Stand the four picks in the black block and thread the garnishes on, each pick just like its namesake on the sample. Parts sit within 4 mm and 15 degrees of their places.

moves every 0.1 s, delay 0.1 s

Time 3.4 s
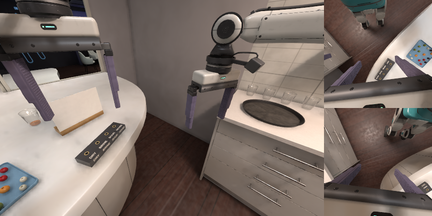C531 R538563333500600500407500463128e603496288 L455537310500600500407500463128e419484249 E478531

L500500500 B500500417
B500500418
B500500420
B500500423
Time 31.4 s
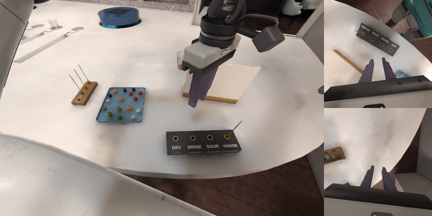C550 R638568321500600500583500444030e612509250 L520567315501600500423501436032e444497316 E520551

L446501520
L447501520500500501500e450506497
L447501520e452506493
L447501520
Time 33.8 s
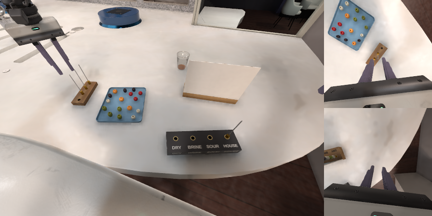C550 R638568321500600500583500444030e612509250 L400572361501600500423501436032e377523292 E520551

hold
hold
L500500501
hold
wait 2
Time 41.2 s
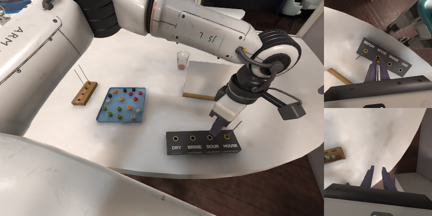C550 R638568321500600500583500444030e612509250 L544591299500600500423500436011e472508314 E520551

L499506501
L499506501
L500505501
L500505500
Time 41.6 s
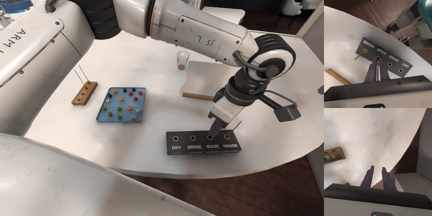C550 R638568321500600500583500444030e612509250 L544593299500600500423500436011e472509315 E520551

L500505500
L499506500
L499506500
L500505501
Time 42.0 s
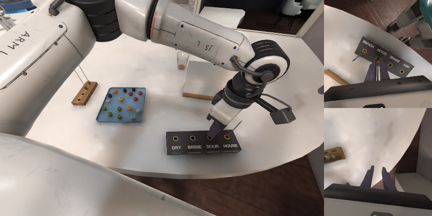C550 R638568321500600500583500444030e612509250 L543596300500600500423500436011e472510315 E520551

L501505501e503500499
L500506500e504499498
L500506500e502501499
L500505500
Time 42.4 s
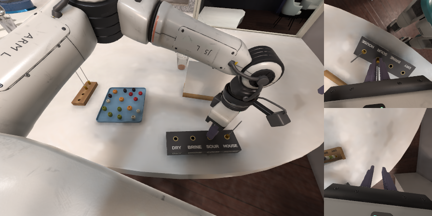C550 R638568321500600500583500444030e612509250 L544598300500600500423500436011e473511315 E520551

L500505500
L500506500
L500505500
hold
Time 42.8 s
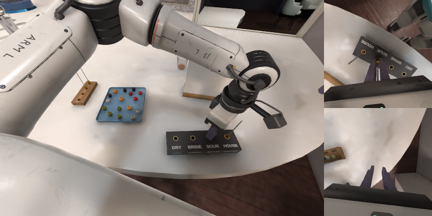C550 R638568321500600500583500444030e612509250 L544600300500600500423500436011e473512315 E520551

hold
hold
L500500500500500500521
hold
hold
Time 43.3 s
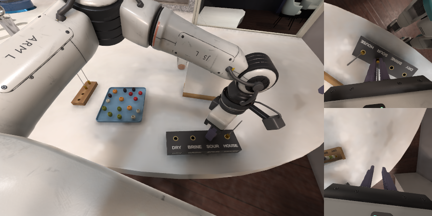C550 R638568321500600500583500444030e612509250 L544601300500600500423500436023e473512315 E520551

hold
hold
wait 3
L500494500
L500486500
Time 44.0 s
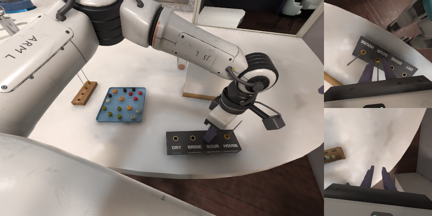C550 R638568321500600500583500444030e612509250 L544600300500600500423500436032e473511315 E520551

L500473500
L500462500
L500454500
L499453500
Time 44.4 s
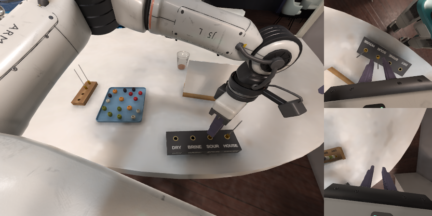C550 R638568321500600500583500444030e612509250 L544584300500600500423500436032e471505313 E520551

L498458501
L493467503
L480477510
L467485517e467490507
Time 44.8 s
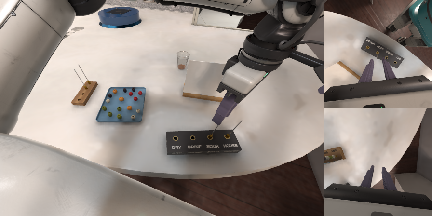C550 R637568321500600500583500444030e611509250 L539569302500600500423500436032e465498313 E520551

L457492521
L453497523
L452500524500500501500
L452501524
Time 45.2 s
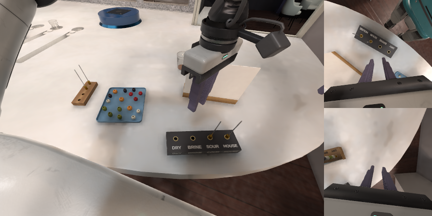C550 R638569321500600500583500444030e612509250 L520567312501600500423501436032e445498317 E520551

L451501523e454505501
L452500523e455505497
L452499524e456507495
L452500524
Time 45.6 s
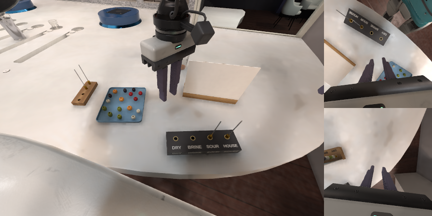C550 R638568321500600500583500444030e612509250 L499567322500600500423500436032e424501317 E520551

L452500524
L452500524
L452500523
L452500523e467510486
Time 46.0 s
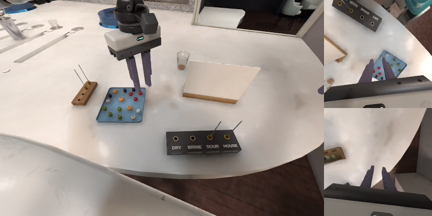C550 R638568321500600500583500444030e612509250 L478567333501600500423500436032e406507312 E520551

L452500524e470509485
L452499524e473511485
L451500524e476512486
L452500524e479512487
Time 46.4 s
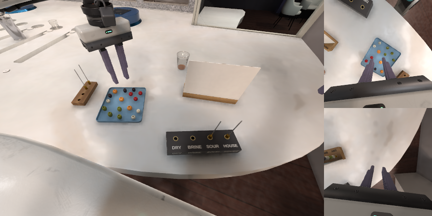C550 R638568321500600500583500444030e612509250 L457567344500600500423500436032e393512306 E520551

L452500524e482511488
L452500524e485509489
L452500524e488507490
L452500523e491505492
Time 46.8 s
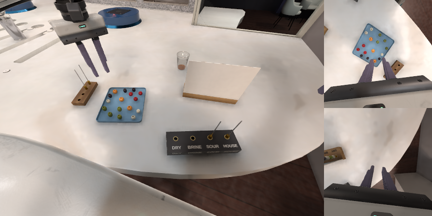C550 R638568321500600500583500444030e612509250 L436567354501600500423500436032e386517301 E520551

L452500524
L452500524
L453500524
L455501523
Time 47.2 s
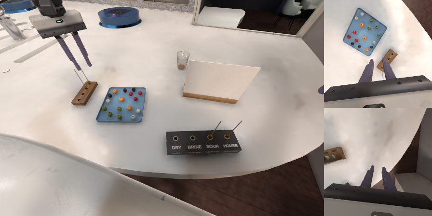C550 R638568321500600500583500444030e612509250 L415567365501600499423500436032e384518299 E520551

L461504520
L468506516
L480507511
L491508506
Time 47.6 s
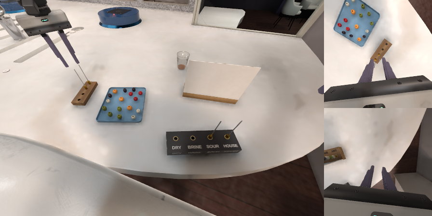C550 R638568321500600500583500444030e612509250 L401570371501600499423500436032e385519300 E520551

hold
L500501501
hold
L500500500
hold
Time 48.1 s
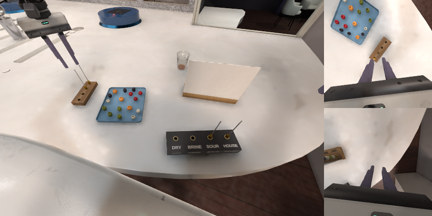C550 R638568321500600500583500444030e612509250 L401571372500600500423500436032e385520300 E520551

hold
hold
L500506500
L500514499
L500527499
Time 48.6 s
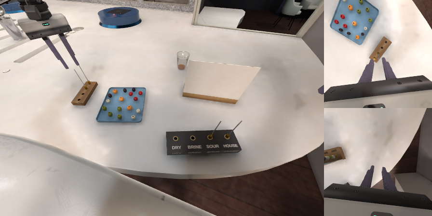C550 R638568321500600500583500444030e612509250 L401574372500600500423500436032e384521300 E520551

L500538499
L500544499e495509496
L500544499
L499537500
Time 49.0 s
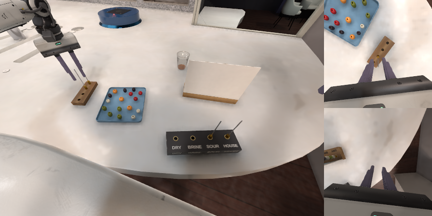C550 R638568321500600500583500444030e612509250 L401591372500600500423500436032e382525299 E520551

L500529500
L500520500
L500513500
L500506500
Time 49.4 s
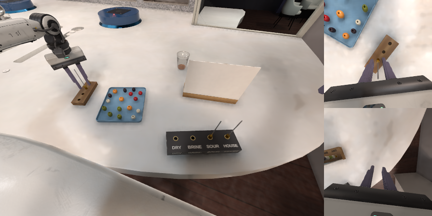C550 R638568321500600500583500444030e612509250 L400601372500600500423500436032e382527299 E520551

hold
hold
L500500500500500500468
hold
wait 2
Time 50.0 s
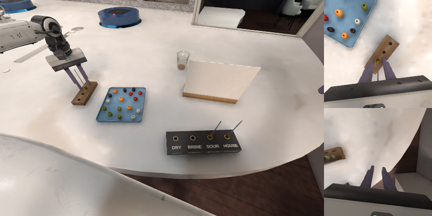C550 R638568321500600500583500444030e612509250 L401602372500600500423500436022e382528299 E520551

hold
hold
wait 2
L500493500
L500484500
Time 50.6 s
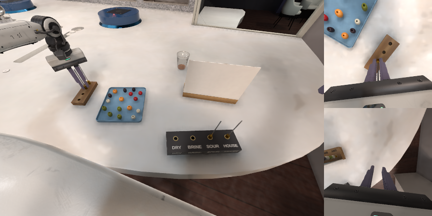C550 R638568321500600500583500444030e612509250 L400602371500600500423500436011e382527299 E520551

L500470500
L500458500
L500450500
L501447500
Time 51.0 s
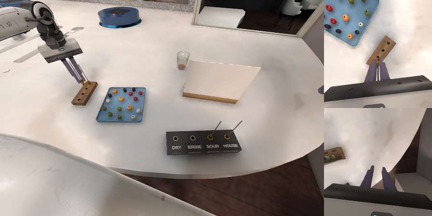C550 R638568321500600500583500444030e612509250 L400587371500600500423500436011e382524299 E520551

L501449500e508482505
L502456498e507482503
L510471494
L520485489
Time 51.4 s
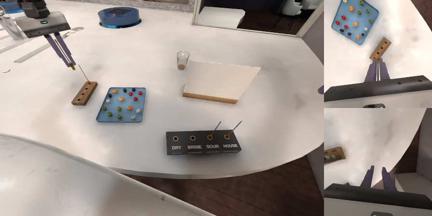C550 R638568321500600500583500444030e612509250 L401567371500600500423500436011e385518300 E520551

L532496483
L541504477
L546508474
L549509473
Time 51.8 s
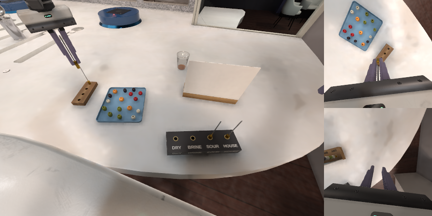C550 R638568321500600500583500444030e612509250 L416566363499600501423500436011e383519298 E520551

L550509473
L550509472e505495504
L550509472e507494506
L550508472e511494510
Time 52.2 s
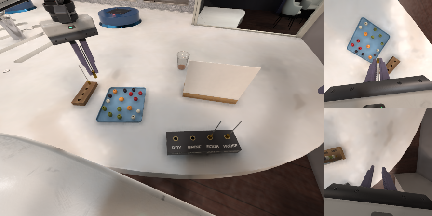C550 R638568321500600500583500444030e612509250 L437569350499600501423499436011e385517300 E520551

L550508473e514492512
L550509473e518490514
L550509473e522490516
L550509473e525490517
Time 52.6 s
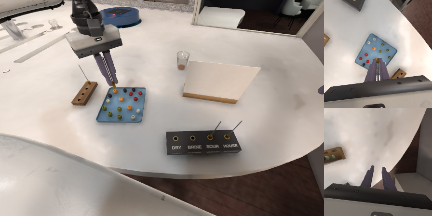C550 R638568321500600500583500444030e612509250 L458573338499600501423500436011e393513306 E520551

L549509473e529490518
L549508472e533490518
L550508472e538489517
L550508473e541490516
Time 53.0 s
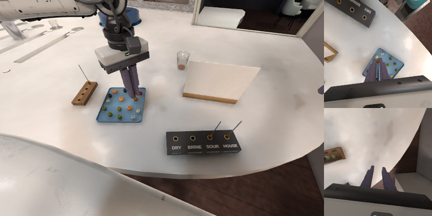C550 R638568321500600500583500444030e612509250 L480577326499600500423499436011e409508314 E520551

L550508473e544491514
L549509473e547493512
L549509473e549495509
L550508474e550496506
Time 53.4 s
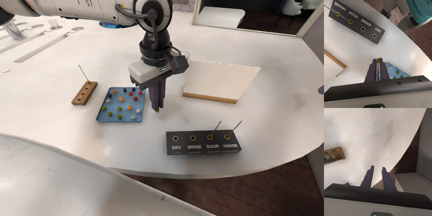C550 R638568321500600500583500444030e612509250 L501580314499600500423499436011e430504319 E520551

L549509474e551498503
L547510474e550500500
L539514478e543503498
L530517484
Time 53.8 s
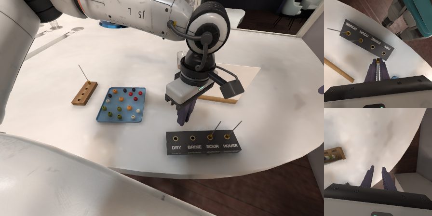C550 R637568321500600500583500444030e612509250 L521585302499600500423499436011e452504319 E520551

L518516491
L508513496
hold
L500502500
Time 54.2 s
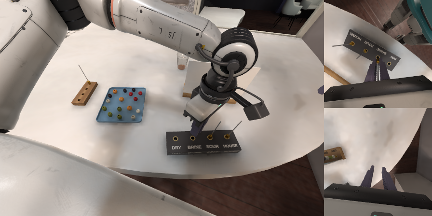C550 R638569321500600500583500444030e612509250 L528591299499600500423500436011e458507319 E520551

hold
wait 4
L500501501
L500503501
L500505501
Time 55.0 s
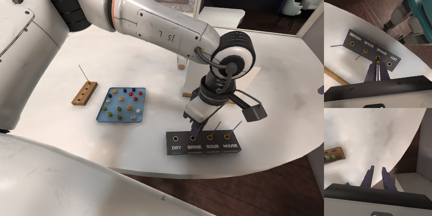C550 R638568321500600500583500444030e612509250 L528592299500600500423500436011e458508319 E520551

L500506500
L499506500
L499506500
L500506501
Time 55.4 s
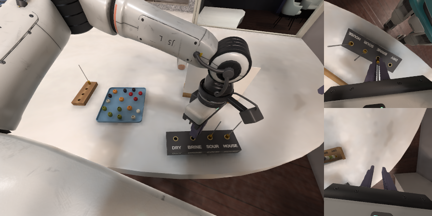C550 R638569321500600500583500444030e612509250 L528594299500600500423500436011e458509319 E520551

L500506500
L500505500
L500505500500500499500
L500506500
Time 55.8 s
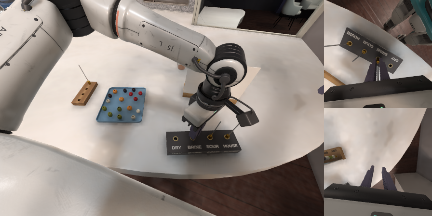C550 R638569321500600500583500444030e612509250 L528597299500600500423500436011e458510320 E520551

L500506500
L500506500
L500506500
L500506500
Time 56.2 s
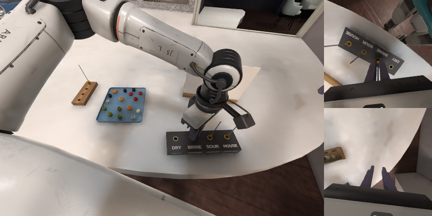C550 R638569321500600500583500444030e612509250 L528599299501600500423500436011e458511320 E520551

L500505500
hold
hold
L500500501500500500521
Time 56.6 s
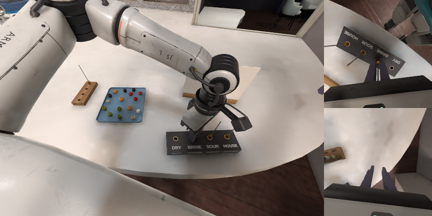C550 R638568321500600500583500444030e612509250 L528601299501600500423500436011e459512320 E520551

hold
hold
hold
hold
hold
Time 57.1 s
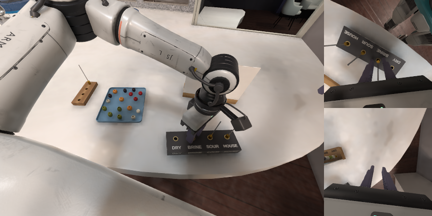C550 R638568321500600500583500444030e612509250 L528601299501600500423500436032e458512320 E520551

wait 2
L500493499
L500485499
L500473500500499500500
L500462500500497501500
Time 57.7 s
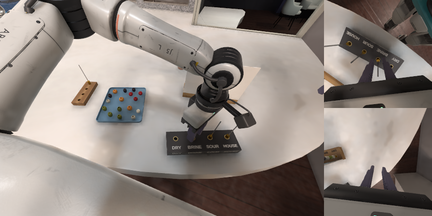C550 R638569321500600500583500444030e612509250 L528594299501600500424501436032e457509320 E520551

L500454500500496500500e494476492
L500452500500495500500e494476491
L497458502500495500500e493481492
L493467505500496501500e490486495
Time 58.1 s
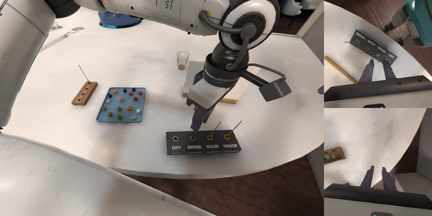C550 R638568321500600500583500444030e612509250 L527575300501600500428501430032e454500316 E520551

L480477513500496501500e478492499
L468486521500495500500e464497502
L458494526499495500500e455502503
L455498528499495500500
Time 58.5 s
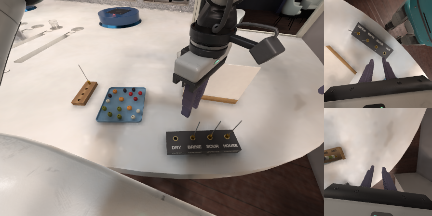C550 R638568321500600500583500444030e612509250 L515567308501600500433501426032e440498317 E520551

L454499529500494501500
L454500529500494501500
L454500529500494501500
L454501529500494501500e460509491
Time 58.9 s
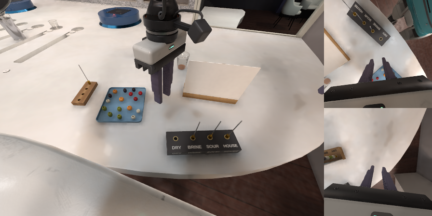C550 R638568321500600500583500444030e612509250 L495567321501600500440500420032e419503316 E520551

L454501529501494501500e462509489
L455500529501494501500e465510488
L454500529500495501500e468511488
L454500529500495501500
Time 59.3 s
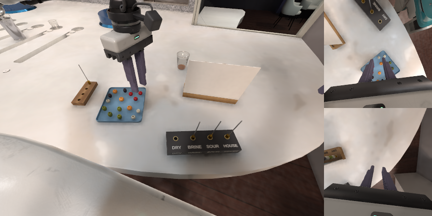C550 R638568321500600500583500444030e612509250 L475567334501600500447500415032e403507311 E520551

L454500529500494501500
L454500529500494501500
L455500529501494501500
L455501529501494501500
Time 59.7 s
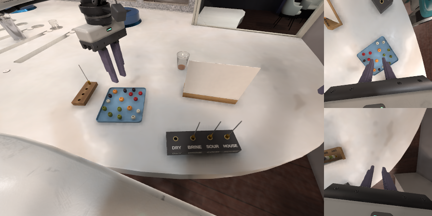C550 R638569321500600500583500444030e612509250 L455568346500600500455500411032e393513306 E520551

L454500529500494501500e487505490
L454500530500494500500
L455499530501494500500
L455500529501494501500
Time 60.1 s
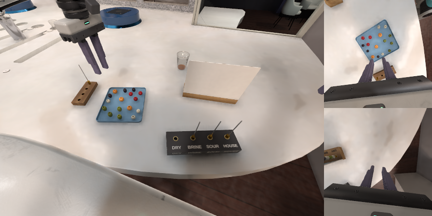C550 R638568321500600500583500444030e612509250 L435567359501600499463500407032e388516303 E520551

L454500529501494501500
L454500529501494501500
L455500529501495501500
L457501529501495501500e510496508
